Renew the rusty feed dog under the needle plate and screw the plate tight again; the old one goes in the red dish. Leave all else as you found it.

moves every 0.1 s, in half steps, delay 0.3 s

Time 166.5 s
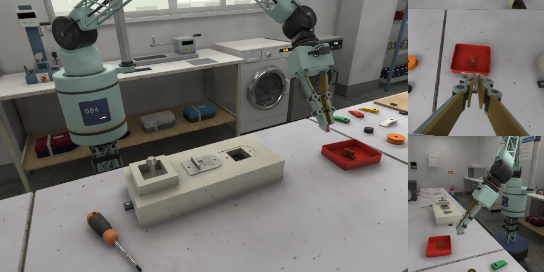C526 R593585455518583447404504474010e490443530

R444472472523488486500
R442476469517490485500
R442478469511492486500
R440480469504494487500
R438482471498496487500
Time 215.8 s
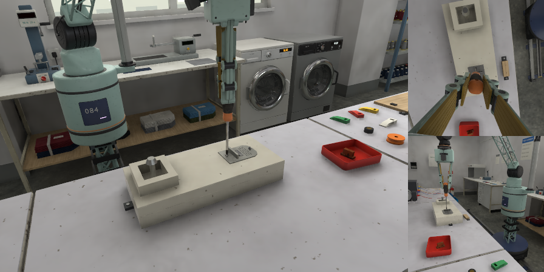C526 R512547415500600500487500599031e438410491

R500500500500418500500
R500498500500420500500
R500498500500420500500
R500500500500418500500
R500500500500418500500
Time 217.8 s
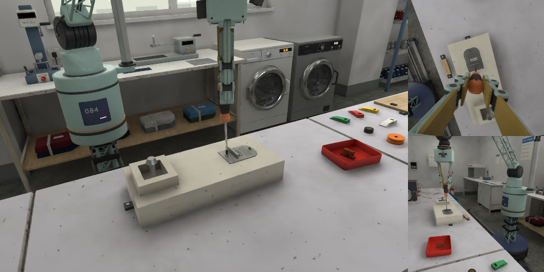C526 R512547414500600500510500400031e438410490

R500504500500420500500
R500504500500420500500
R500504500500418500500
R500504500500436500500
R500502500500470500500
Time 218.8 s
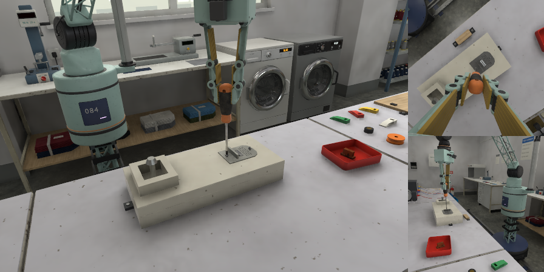C526 R512547414500600500594500466031e438411490

R500502500500570500500
R500502500500584500500
R500502498500584500500
R500502498500584500500
R500502500500584500500
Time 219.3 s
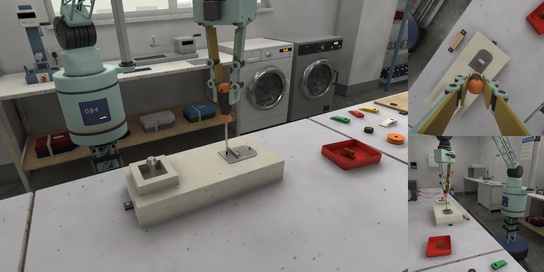C526 R512547415500600500578500437031e438410490

R500502500500584500500
R500502500500584500500
R500502500500584500500
R500502500500584500500
R500502500500584500500
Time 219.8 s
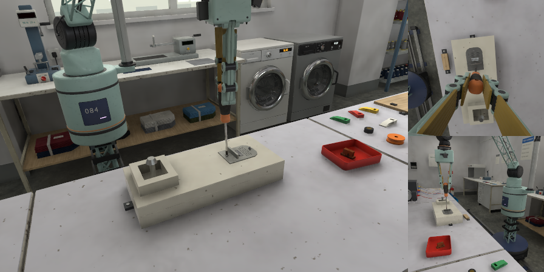C526 R512547415500600500511500401031e438410490

R500502500500584500500
R500502500500584500500
R500502500500582500500
R500502500500582500500
R500502500500584500500
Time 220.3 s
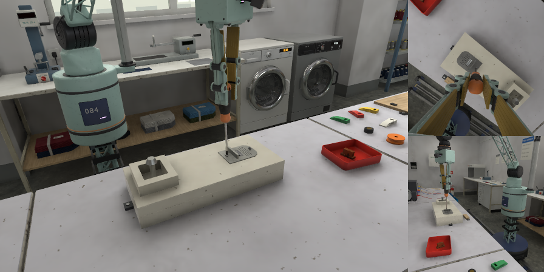C526 R512547415500600500438500422031e438411490

R500502500500584500500
R500502500500584500500
R500502500500584500500
R500502502500584500500
R500502500500582500500
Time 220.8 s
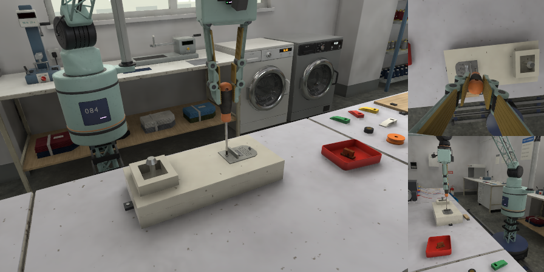C526 R512547415499600500401499488031e438411490

R500502500500582500500
R500502500500584500500
R500502500500584500500
R500502500500584500500
R500502500500584500500
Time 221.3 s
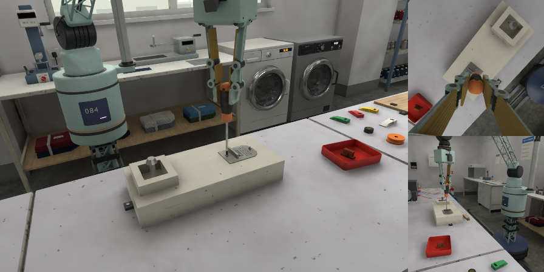C526 R512547415500600500421500561031e438411490

R500502500500584500500
R502502500500582500500
R502502500500582500500
R500502500500584500500
R500502498500584500500
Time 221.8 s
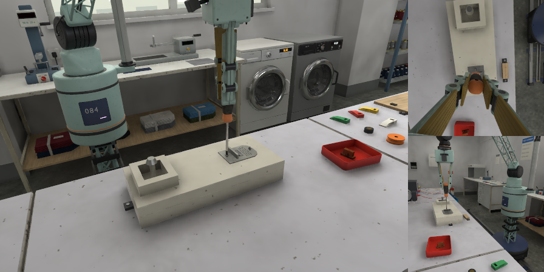C526 R512547415500600500487500599031e438410490

R500502498500566500500
R500502500500532500500
hold
hold
hold
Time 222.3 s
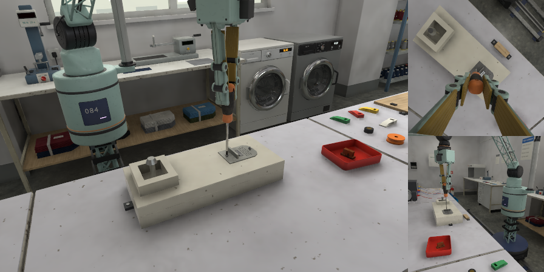C526 R512547415500600500553500585031e438411490

R502498500500484500500
R502496500500466500500
R500496500500444500500
R500498500500426500500
R500498500500420500500
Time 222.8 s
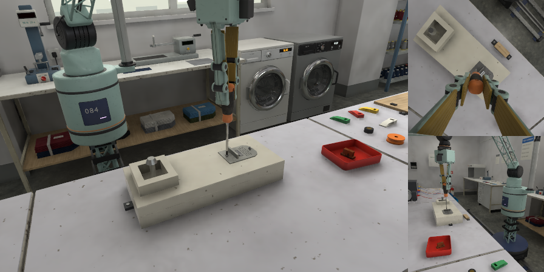C526 R512547415500600500547500589031e438410490

R500498500500420500500
R498498500500418500500
R498500500500418500500
R500500500500420500500
R500500500500420500500
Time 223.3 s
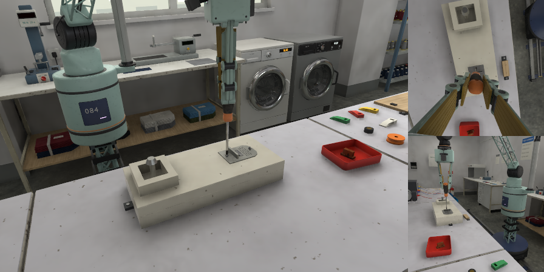C526 R512547415500600500480500598031e438410491

R500500500500420500500
R500500500500420500500
R500498500500418500500
R500498500500418500500
R498500500500420500500
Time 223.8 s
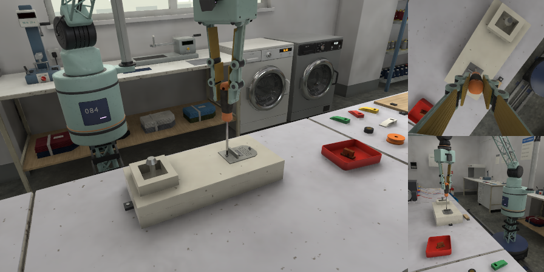C526 R512547415500600500418500557031e438410491

R498500498500420500500
R500500498500418500500
R500500500500418500500
R500500500500420500500
R500498500500420500500
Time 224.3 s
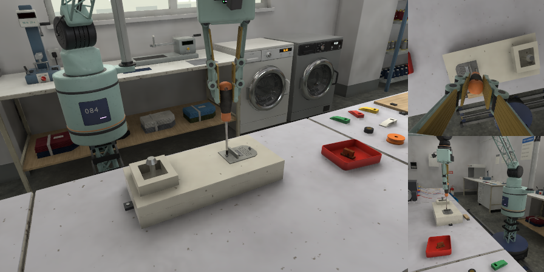C526 R511547415500600500401500485031e437410491

R500498500500420500500
R500500500500418500500
R500500498500418500500
R500500498500420500500
R500500500500420500500
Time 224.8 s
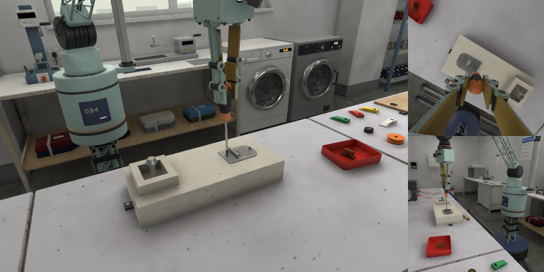C526 R512547415500600500438500421031e437410491

R500500500500418500500
R500498500500418500500
R500500500500420500500
R500502500500420500500
R502504500500418500500
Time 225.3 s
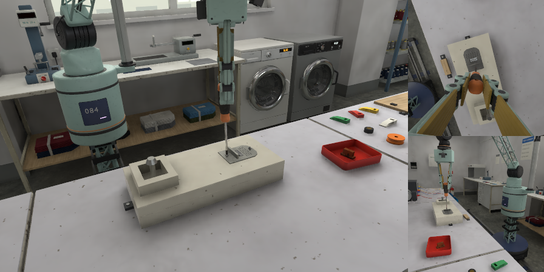C526 R512547414500600500510500401031e438410490

R502504500500418500500
R500504500500420500500
R500504500500420500500
R500504500500438500500
R500502500500470500500
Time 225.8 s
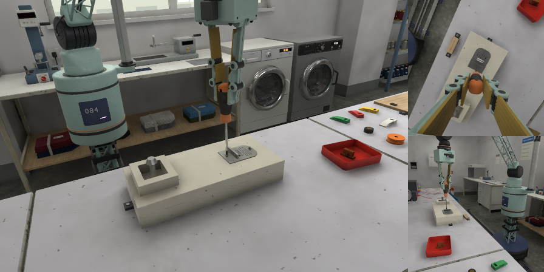C526 R512547414500600500576500435031e438411490

R500502500500492500500
hold
hold
R500502500500536500500
R500502500500570500500
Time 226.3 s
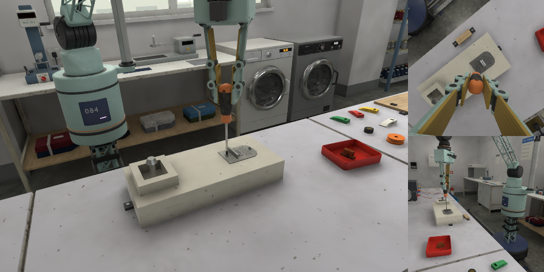C526 R512547414500600500594500466031e438411490

R500502500500584500500
R500502500500586500500
R500502500500586500500
R500502500500586500500
R500502500500584500500
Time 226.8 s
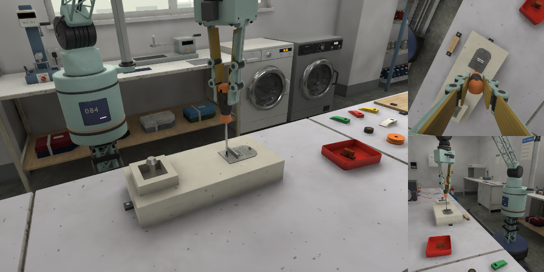C526 R512547415500600500568500427031e438411490

R498502500500584500500
R498502500500584500500
R500502500500584500500
R500502500500584500500
R500502500500584500500
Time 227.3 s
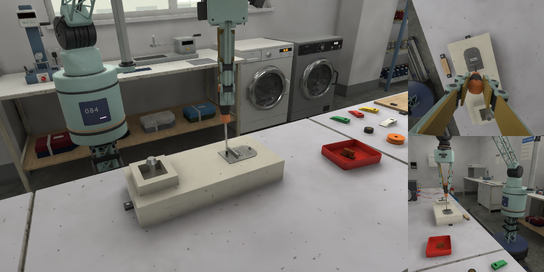C526 R512548415500600500496500400031e438411490

R500502500500584500500
R500502500500584500500
R500502500500584500500
R500502502500582500500
R500502500500582500500
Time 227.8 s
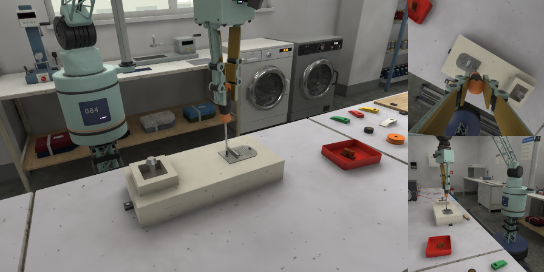C526 R512548415500600500426500432031e438411490

R500502500500584500500
R500502500500584500500
R500502500500582500500
R502502500500582500500
R502502500500584500500
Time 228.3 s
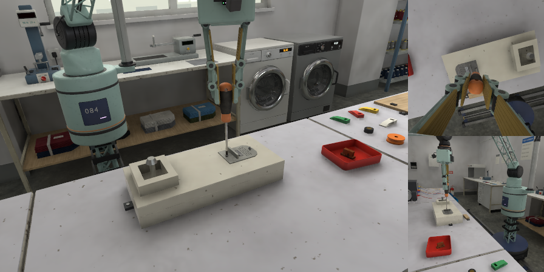C526 R511548415500600500400500504031e438411490

R502502500500584500500
R500502500500584500500
R500502500500584500500
R500502500500582500500
R500502500500582500500
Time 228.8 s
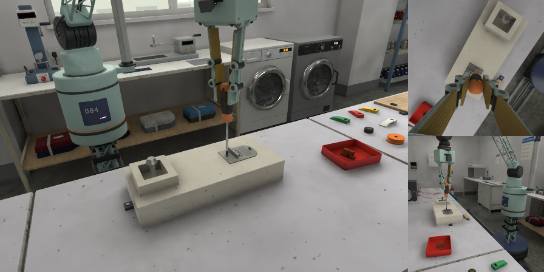C526 R512548415500600500432499573031e438411490

R500502500500584500500
R500502500500584500500
R500502500500584500500
R500502500500584500500
R502502498500564502500
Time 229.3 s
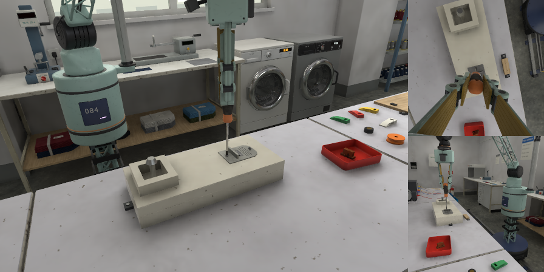C526 R512548415500600500503500600031e438411490

R502502500500532502500
R500502500500508500500
hold
hold
R502498500500484502500
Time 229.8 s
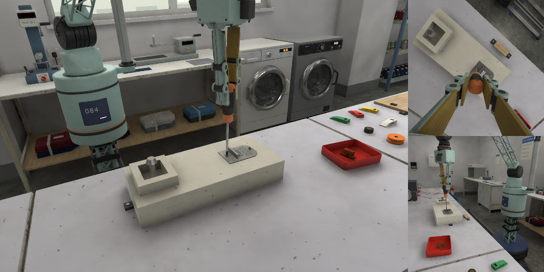C526 R512548415499600500554500584031e438411490

R502496500500466502500
R500496500500444500500
R498496500500428498500
R500498500500420498500
R500498500500418500500
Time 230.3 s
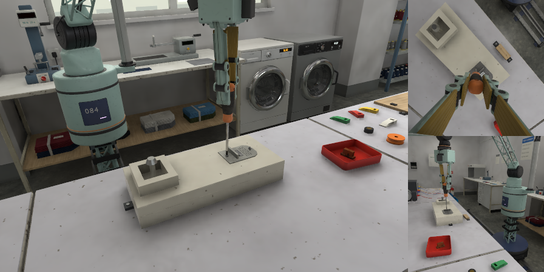C526 R512547415499600500538500592031e438411490

R500500500500418502500
R500500500500420500500
R500500500500420500500
R498500500500418500500
R498498500500418500500
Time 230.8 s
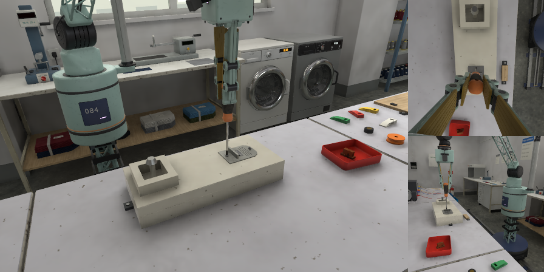C526 R512547415500600500465500594031e438410491

R498498500500420500500
R500500500500420500500
R500500500500420500500
R500500500500418500500
R500500500500418500500
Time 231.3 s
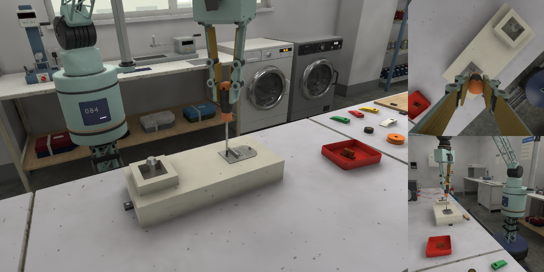C526 R512547415500600500410500544031e438410491

R500500500500420500500
R500500500500420500500
R500498500500418500500
R500500498500418500500
R500500498500420500500
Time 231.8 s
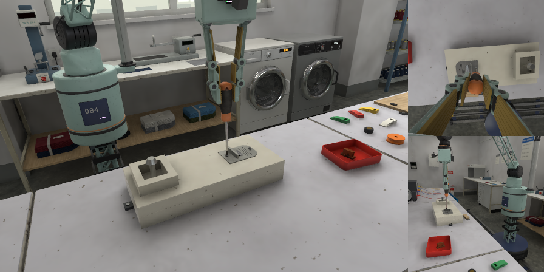C526 R512547415500600500404500470031e438410491

R500500498500420500500
R500498500500418500500
R500498500500418500500
R500500500500420500500
R500500500500420500500
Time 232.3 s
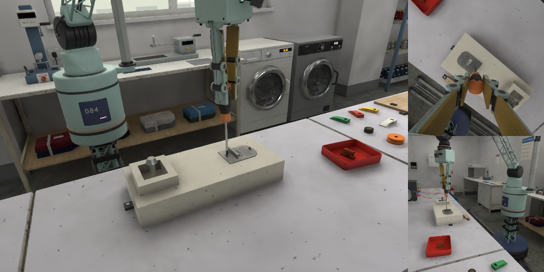C526 R512547415500600500451500413031e438410490

R500500500500418500500
R500500500500418500500
R500502500500420500500
R500502500500420500500
R500502500500418500500
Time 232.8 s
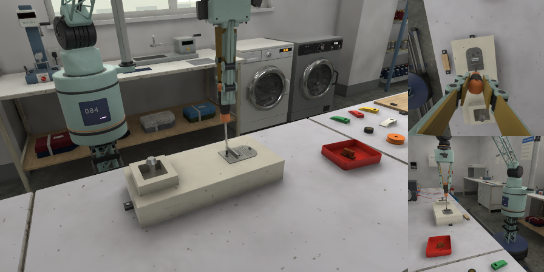C526 R512547415500600500525500403031e438410490

R500504500500418500500
R502504500500420500500
R502504500500438500500
R500502500500470500500
R500502500500492500500
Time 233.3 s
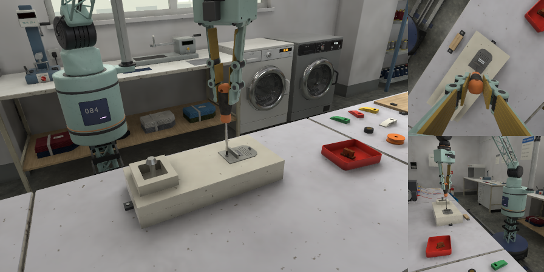C526 R512548415500600500585500447031e438411490

hold
hold
R500502500500536500500
R498502500500570500500
R498502500500584500500
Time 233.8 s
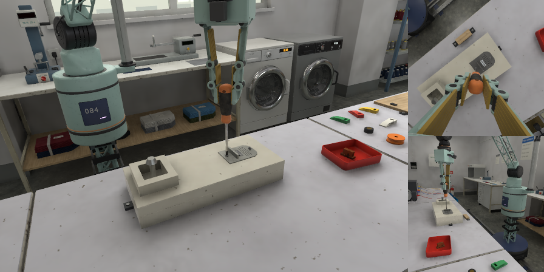C526 R512548415500600500594500466031e438411490

R500502500500584500500
R500502500500584500500
R500502500500584500500
R500502500500584500500
R500502500500584500500
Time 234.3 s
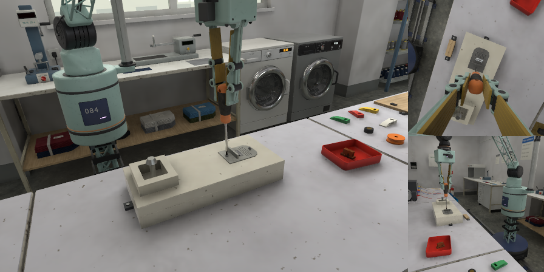C526 R512548415500600500555500417031e438411490

R500502500500584500500
R500502500500584500500
R500502500500584500500
R500502500500584500500
R500502500500584500500
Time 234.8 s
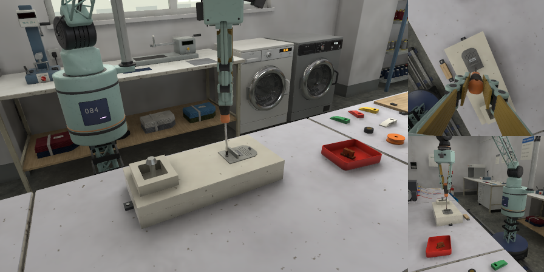C526 R512548415500600500480500402031e438411490

R500502500500584500500
R500502500500582500500
R500502500500582500500
R500502500500584500500
R500502500500584500500
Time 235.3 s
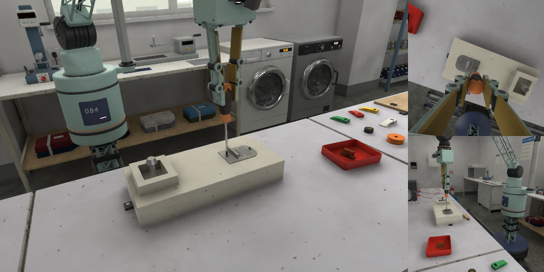C526 R512548415500600500417500445031e438411490

R500502500500584500500
R500502500500584500500
R500502500500584500500
R500502500500582500500
R502502500500582500500
